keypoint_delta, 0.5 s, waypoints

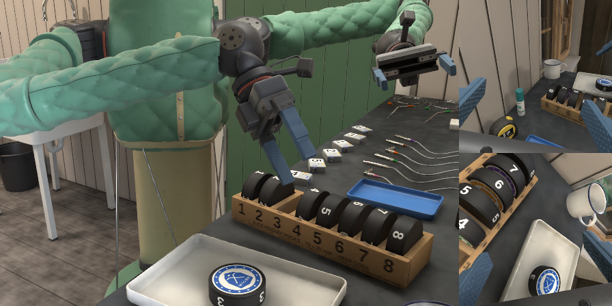R 95 250 639, 41 72 -56, 13 -65 -75, 105. L 351 165 875, -12 11 -99, -96 25 15, 110. Camera 397, 0 34 94, 100 0 0

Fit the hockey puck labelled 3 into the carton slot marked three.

R445510479398494429559501538 L500500500
